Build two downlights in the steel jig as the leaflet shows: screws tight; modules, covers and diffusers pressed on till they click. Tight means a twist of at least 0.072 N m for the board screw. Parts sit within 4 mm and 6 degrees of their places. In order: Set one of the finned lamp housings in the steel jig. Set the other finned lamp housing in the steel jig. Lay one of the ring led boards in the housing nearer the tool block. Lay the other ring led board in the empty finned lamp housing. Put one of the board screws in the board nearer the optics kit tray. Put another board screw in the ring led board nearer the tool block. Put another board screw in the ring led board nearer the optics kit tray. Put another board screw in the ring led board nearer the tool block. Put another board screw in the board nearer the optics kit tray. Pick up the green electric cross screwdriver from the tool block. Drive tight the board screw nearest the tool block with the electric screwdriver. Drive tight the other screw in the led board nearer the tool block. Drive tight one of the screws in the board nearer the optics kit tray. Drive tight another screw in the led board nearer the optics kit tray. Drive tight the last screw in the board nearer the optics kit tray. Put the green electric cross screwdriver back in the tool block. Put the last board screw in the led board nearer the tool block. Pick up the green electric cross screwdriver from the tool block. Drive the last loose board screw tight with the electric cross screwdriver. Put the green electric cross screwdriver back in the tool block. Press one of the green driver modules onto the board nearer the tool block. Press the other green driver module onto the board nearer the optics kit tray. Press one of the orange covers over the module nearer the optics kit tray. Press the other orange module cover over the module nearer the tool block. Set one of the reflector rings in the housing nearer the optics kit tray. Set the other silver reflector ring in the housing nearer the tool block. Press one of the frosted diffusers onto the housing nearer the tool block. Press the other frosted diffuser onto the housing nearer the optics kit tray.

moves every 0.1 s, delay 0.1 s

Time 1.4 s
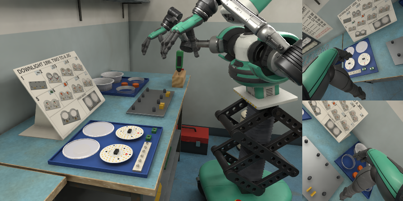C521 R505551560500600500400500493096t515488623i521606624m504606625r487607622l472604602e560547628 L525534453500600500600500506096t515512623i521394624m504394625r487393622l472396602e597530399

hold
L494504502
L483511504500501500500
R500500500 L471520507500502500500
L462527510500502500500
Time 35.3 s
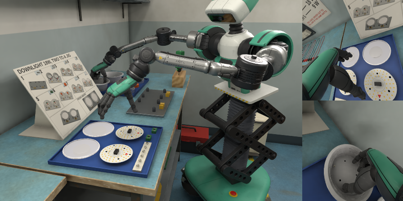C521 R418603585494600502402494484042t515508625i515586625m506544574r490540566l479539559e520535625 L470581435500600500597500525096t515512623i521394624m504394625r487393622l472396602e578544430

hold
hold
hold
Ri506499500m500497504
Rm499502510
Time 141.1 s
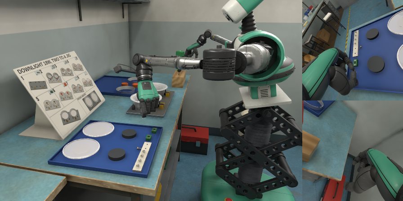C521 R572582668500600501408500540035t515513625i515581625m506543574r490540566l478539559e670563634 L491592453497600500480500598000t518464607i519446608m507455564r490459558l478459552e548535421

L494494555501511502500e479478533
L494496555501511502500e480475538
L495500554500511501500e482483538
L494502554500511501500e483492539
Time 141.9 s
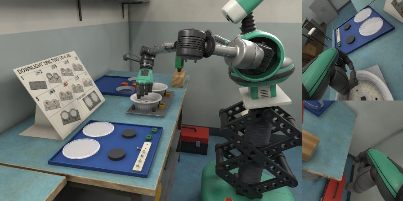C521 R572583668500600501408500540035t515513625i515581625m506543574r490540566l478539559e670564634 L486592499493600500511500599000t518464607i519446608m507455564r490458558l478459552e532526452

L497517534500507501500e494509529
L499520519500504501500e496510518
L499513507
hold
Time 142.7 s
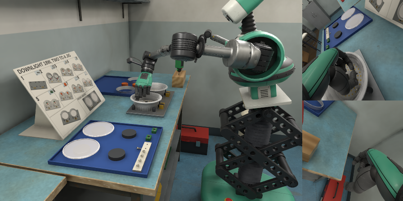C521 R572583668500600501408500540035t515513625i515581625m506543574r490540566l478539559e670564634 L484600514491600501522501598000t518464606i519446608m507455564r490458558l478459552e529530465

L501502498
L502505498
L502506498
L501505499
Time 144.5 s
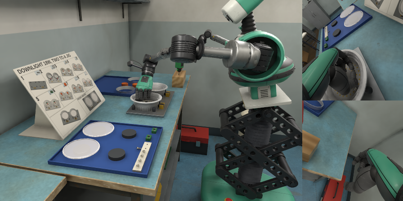C521 R572583668500600501408500540035t515513625i515581625m506543574r490540566l478539559e670564634 L485604514491600501522501598000t518464606i519446608m507455564r490458558l478459552e529532465

hold
Lt500498499i500502499
Lt500499500i500501500
Lt500501500i500499500
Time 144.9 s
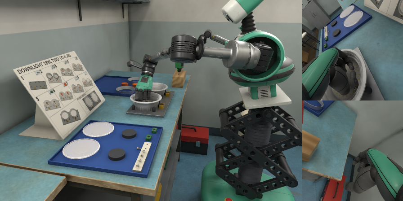C521 R572583668500600501408500540035t515513625i515581625m506543574r490540566l478539559e670564634 L485604514491600501522501598000t517464606i519446608m507455564r490458558l478459552e529532465

Lt500502500i500498500
Lt500503500i500497500
Lt500504500i499494500m500501503r500500502l500501502
Lt500502500m500500506r500500504
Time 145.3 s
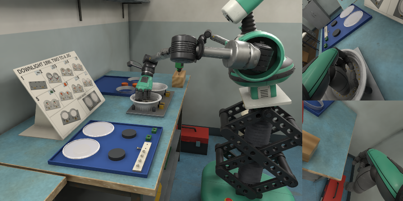C521 R572583668500600501408500540035t515513625i515581625m506543574r490540566l478539559e670564634 L485604514491600501522501598001t517466606i519444608m507455564r490458558l478459552e529532465

Lr500501504l500501505
Lm500500506r500500504
Lm500500502r500500502l501501504
Lm500500502r500500502
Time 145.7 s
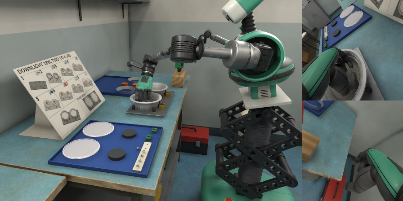C521 R572583668500600501408500540035t515513625i515581625m506543574r490540566l478539559e670564634 L485604514491600501522501598005t517468606i518439608m507456570r490459562l478460557e529532465

Lm500500502r500500502
Ll500500501
Lr500501501
Lm500500501r500501501l500500501
L500499500
L500498500r500501501
L500496500
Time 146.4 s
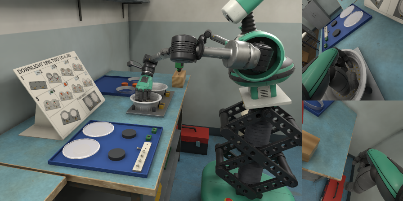C521 R572583668500600501408500540035t515513625i515581625m506543574r490540566l478539559e670564634 L485604514491600501522501598005t517468606i518439608m507456574r490459565l479461560e529532465

L501494499
L502492499
L502492499
L502492499
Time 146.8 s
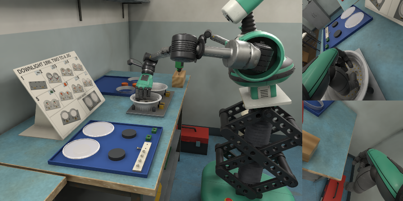C521 R572583668500600501408500540035t515513625i515581625m506543574r490540566l478539559e670564634 L485602514491600501522501598005t517468606i518439608m507456574r490460566l479461560e529531465

L501493499
hold
hold
hold
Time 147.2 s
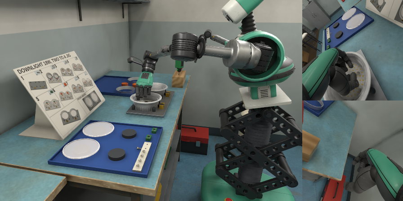C521 R572583668500600501408500540035t515513625i515581625m506543574r490540566l478539559e670564634 L485599513491600501522501598005t517468606i518439608m507456574r490460566l479461560e529530464

L500490495500501500500
L500481487500502500500
L501483471500504499500e507486472
L502492455499507499500
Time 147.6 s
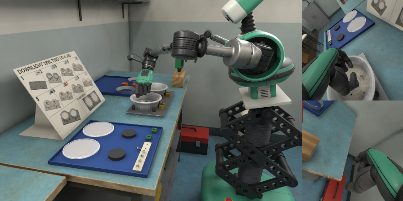C521 R572583668500600501408500540035t515513625i515581625m506543574r490540566l478539559e670564634 L485594510491600502524500597005t517468606i518439608m507456574r490460566l479461560e530528461

L502497446499508499500
L502498444499508499500
L502497445500508499500e524499450
L502498445499509498500e528500452
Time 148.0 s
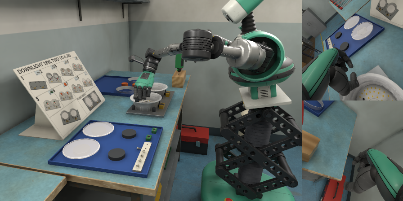C521 R572583668500600501408500540035t515513625i515581625m506543574r490540566l478539559e670564634 L486593490493600502534501594005t517468606i518439608m507456574r490460566l479461560e536525441

L502498445499509498500e531505454
L502498444499508499500e534509456
L502499444499508499500e537513458
L502499445499508499500e539516462
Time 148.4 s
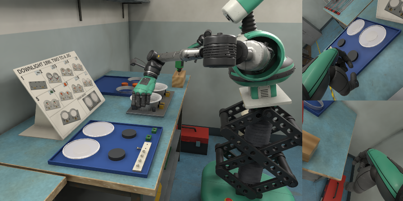C521 R572583668500600500408500540035t515513625i515581625m506543574r490540566l478539559e670563634 L487592467495600502545501589005t517468606i518439608m507456574r490460566l479461560e550527421

L502500445499508499500
L502501445499508499500
L502502445500508499500
L502504445499509499500
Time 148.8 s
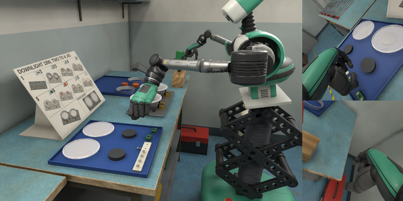C521 R572583668500600500408500540035t515513625i515581625m506543574r490540566l478539559e670564634 L488593441497600501557500582005t517468606i518439608m507456574r490460566l479461560e567535407

L501505444499509500500
L502507445499508500500
L502507445499508499500
L502508445499508499500
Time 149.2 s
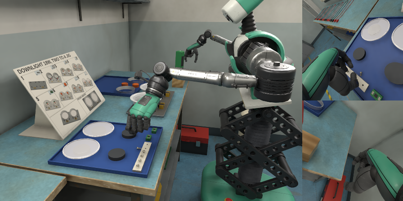C521 R572583668500600501408500540035t515513625i515581625m506543574r490540566l478539559e670564634 L488595418498600501567500574005t517468606i518439608m507456574r490460566l479461560e583544400

L502509447499508499500
L502510451499508500500
L501511462500506500500e513507499
L501511473500504500500e506506500
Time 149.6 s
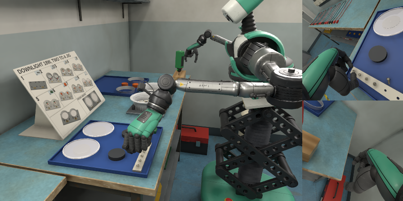C521 R572583668500600501408500540035t515513625i515581625m506543574r490540566l478539559e670564634 L489599396500600500575500566005t517468606i518439608m507456574r490460566l479461560e592548399

L500508487
hold
hold
hold
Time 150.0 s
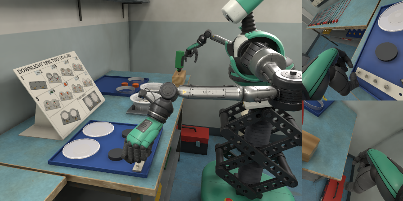C521 R572583668500600501408500540035t515513625i515581625m506543574r490540566l478539559e670564634 L489602391500600500577500564005t517468606i518439608m507456574r490460566l479461560e594549399

L499506501
L498512501
L498514501
L499513501
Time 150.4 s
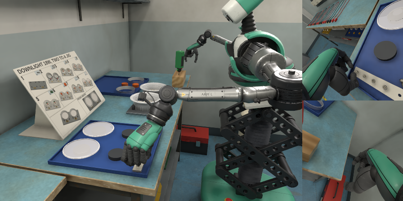C521 R572583668500600501408500540035t515513625i515581625m506543574r490540566l478539559e670564634 L489605391500600500577500564005t517468606i518439608m507456574r490460566l479461560e593549399

L500511501
L500508500
hold
L500501500
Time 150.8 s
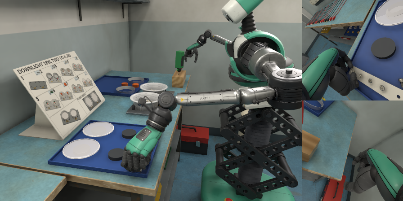C521 R572583668500600501408500540035t515513625i515581625m506543574r490540566l478539559e670564634 L488609392500600500577500564005t517468606i518439608m507456574r490460566l479461560e592548399

hold
hold
Li500499499
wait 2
L500501500
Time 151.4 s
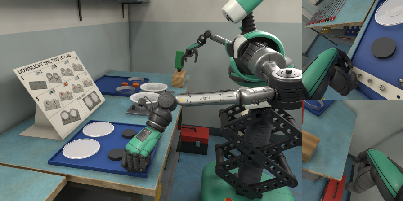C521 R572583668500600501408500540035t515513625i515581625m506543574r490540566l478539559e670564634 L488609392500600500577500564006t517468606i518438607m507456574r490460566l479461560e592548399

hold
Li500500501
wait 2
L500499500
hold
L501498499
L501497499
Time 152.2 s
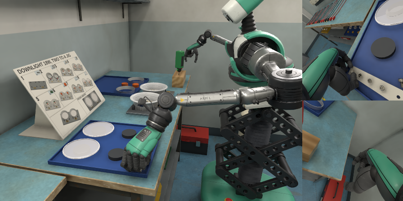C521 R572583668500600501408500540035t515513625i515581625m506543574r490540566l478539559e670564634 L488609392500600500577500564006t517468606i518438608m507456574r490460566l479461560e592548399

L500497500
L500497500
hold
L500499500
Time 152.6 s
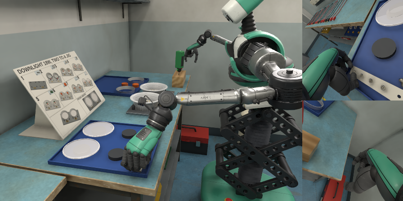C521 R572583668500600501408500540035t515513625i515581625m506543574r490540566l478539559e670564634 L489608391500600500577500564006t517468606i518438608m507456574r490460566l479461560e593548399

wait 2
Lt500497500i500503500
Lt500495500i500505500
Li500505500
Li501505500
Li501505500
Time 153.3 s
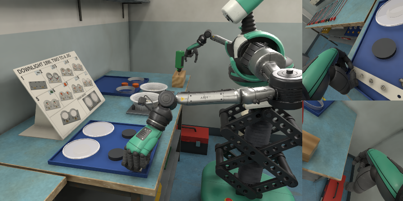C521 R572583668500600501408500540035t515513625i515581625m506543574r490540566l478539559e670564634 L489608392500600500577500564000t517464606i518442608m507456574r490460566l479461560e593548399

Lt500499500i500503500
Lt500501499i500502498l500500499
Lt501499497i501503497m500500497r500500497l501500497
hold
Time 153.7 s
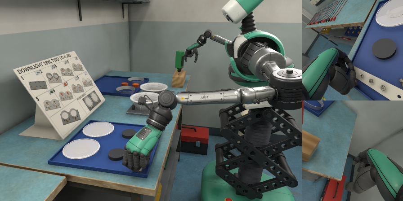C521 R572583668500600501408500540035t515513625i515581625m506543574r490540566l478539559e670564634 L489608392500600500577500564000t517464607i519445609m507456574r490460566l479461560e593548399

Lt501496498i501504499m500500497r500500497
Lm500500497r500500497l501500497
Lm500500497
Lm500500497r500500497
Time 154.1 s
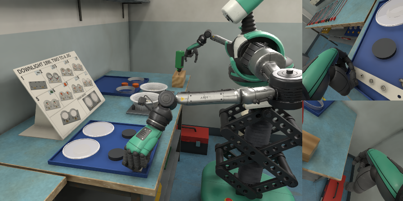C521 R572583668500600501408500540035t515513625i515581625m506543574r490540566l478539559e670564634 L489608391500600500577500564000t518464605i519446607m507456571r490460563l479461557e593548399

Lm500500497r500499497l500499498
L500500500
Lm500500497
L500499500
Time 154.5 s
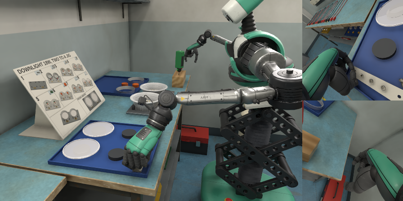C521 R572583668500600501408500540035t515513625i515581625m506543574r490540566l478539559e670564634 L489608391500600500577500564000t518464606i519446608m507456567r490460560l479460554e593548399

L500498500r500499499l500499499
L500497500
L500497501
L500496501r499499499
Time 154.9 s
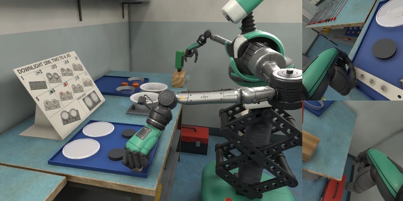C521 R572583668500600501408500540035t515513625i515581625m506543574r490540566l478539559e670564634 L489608391500600500577500564000t518464606i519446608m507456565r490459558l479460553e593548399

L500495500
L500494500
L500493501
L500491503
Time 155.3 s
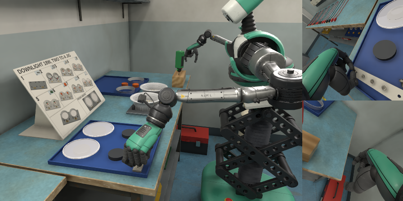C521 R572583668500600501408500540035t515513625i515581625m506543574r490540566l478539559e670564634 L489606392500600500577500564000t518464606i519446608m507456565r490458558l479459552e593548399

L501491506500499500500
L501493512500498500500
L501494519500498500500
L501495527500497500500
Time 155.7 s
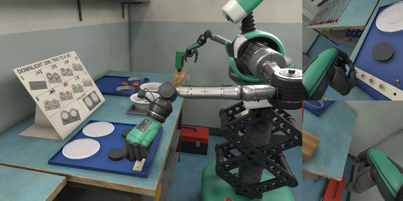C521 R572583668500600501408500540035t515513625i515581625m506543574r490540566l478539559e670564634 L489603393500600500576500565000t518464606i519446608m507456565r490458558l479459552e593548399

L501495533500496501500
L502494542500495501500
L502493550500495500500
L502492554501494500500
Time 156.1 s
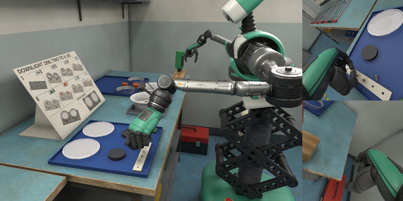C521 R572583668500600501408500540035t515513625i515581625m506543574r490540566l478539559e670564634 L489601405499600500573501569000t518464606i519446608m507456565r490458558l479459552e590547399

L502492555501494500500
L503492555501494500500
L503492555501494500500
L503492555500494500500e461483514
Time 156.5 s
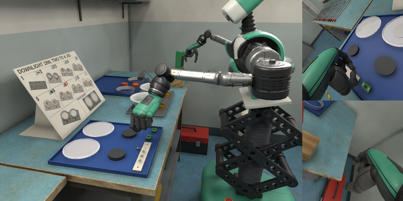C521 R572583668500600501408500540035t515513625i515581625m506543574r490540566l478539559e670564634 L490597428498600501567501575000t518464606i519446608m507456565r490458558l479459552e579542401

L502492555500494500500e460480519
L502491554501494501500e459478524
L503493554501494500500
L502492555501494500500
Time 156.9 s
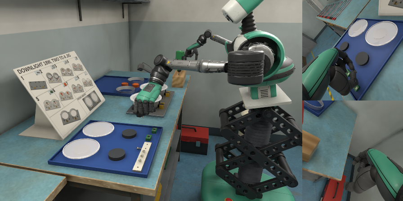C521 R572583668500600501408500540035t515513625i515581625m506543574r490540566l478539559e670564634 L491594451497600501560501580000t518464606i519446608m507456565r490458558l478459552e563534409

L502492556501494500500
L502492555501494501500
L503493555501494501500e467488544
L503494555501494500500e470489547
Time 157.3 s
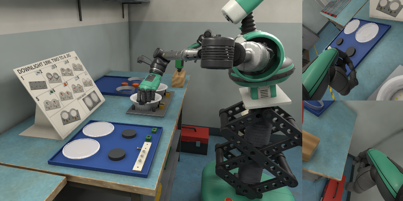C521 R572583668500600501408500540035t515513625i515581625m506543574r490540566l478539559e670564634 L492591477495600501551501586000t518464606i519446608m507456565r490458558l478459552e547528424

L502495555501494500500e473492550
L503497555500494500500e477492553
L502498556501494501500e482489556
L503499555501494501500e488486557
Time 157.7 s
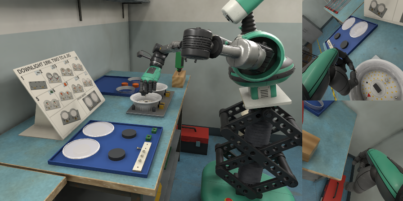C521 R572583668500600501408500540035t515513625i515581625m506543574r490540566l478539559e670564634 L493589501495600501543501590000t518464606i519446608m507456565r490458558l478459552e535524445

L503501555501494501500e492490558
L503502555501494501500
L502505555501494501500
L502506555501494501500
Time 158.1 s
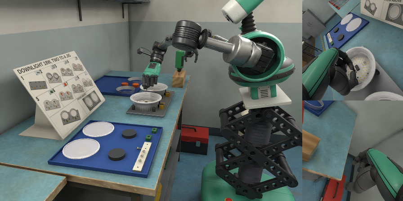C521 R572583668500600501408500540035t515513625i515581625m506543574r490540566l478539559e670564634 L494589521493600501535501594000t518464606i519446608m507456565r490458558l478459552e531521470

L503508554501494501500
L503510552501495501500
L503513547501496501500e511527548
L502518533501497501500e509531534
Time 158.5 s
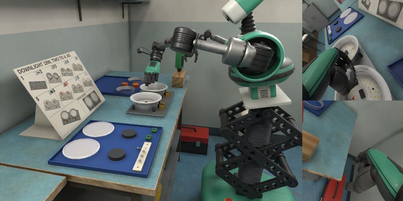C521 R572583668500600501408500540035t515513625i515581625m506543574r490540566l478539559e670564634 L495592547493600501526501597000t518464606i519446608m507456565r490458558l478459552e533528493

L501521518501498501500e506527520
L499514506e502516508
L499505501
hold
